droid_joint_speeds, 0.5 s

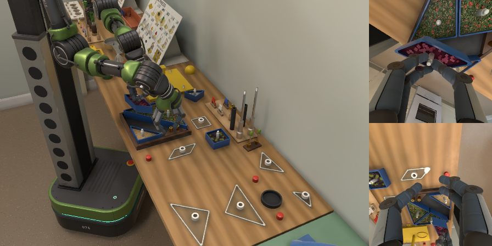R joints 21 5 93 32 -76 122, 518 -335 971, -3 -2 -100, -82 -58 3, 32, tips 0 -25 146, 12 24 147, -12 24 146. L joints -54 2 92 -11 -64 -147, 335 -139 942, -17 -3 -98, 89 -44 -14, 0, tips 0 9 145, 12 -11 147, -12 -1 143. Torso joints 818. Base. Camera 769 -1292 1774, -16 77 -62, 98 20 0

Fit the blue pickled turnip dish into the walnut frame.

[0.00, 0.00, 0.00, 0.00, 0.00, 0.00, 0.75, 0.000, 0.000, 0.000, 0.000, 0.000, 0.000, 0.000, 0.000, 0.000, -0.07, 0.07, -0.23, 0.09, 0.19, -0.19, 1.00, 0.000, 0.000, 0.000, 0.000, 0.000, 0.000, 0.000, 0.000, 0.000, 0.000, 0.000, 0.000, 0.000]
